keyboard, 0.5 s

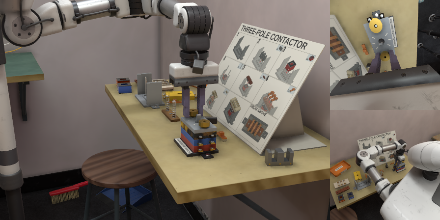R 70 344 993, 0 100 0, -96 0 -28, 24. Base. Camera 424, 0 32 95, 100 0 0

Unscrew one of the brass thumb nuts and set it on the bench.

> f1 q58 x10
